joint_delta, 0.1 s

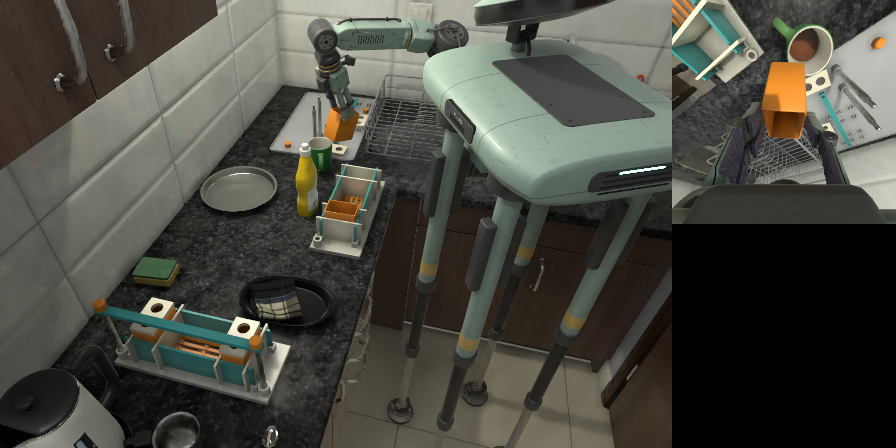R joints 11 117 -78 102 112 -110 -25, 576 273 216, 14 -24 -96, 88 48 1, 52. Torso joints 612. Base. Camera -719 579 907, 74 -17 -65, -22 -98 0

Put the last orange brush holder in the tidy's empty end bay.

R493516532559566523707496 T501 B500500500
